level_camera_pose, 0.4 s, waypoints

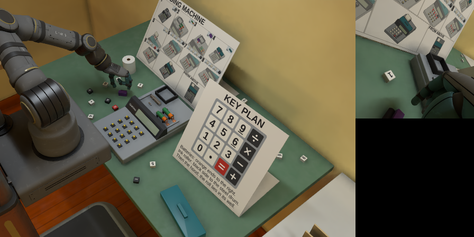R -199 1053 1097, 0 100 0, 99 0 -16, 27, tips 12 12 104, 12 66 105, 5 36 62. Base. Camera 1101, 1 75 66, 100 -1 0
R450763524500600500599500484027t500500500i500500500m500500500 B500500500

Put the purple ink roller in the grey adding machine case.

R450771524500600500599500484024t500504500i500497500
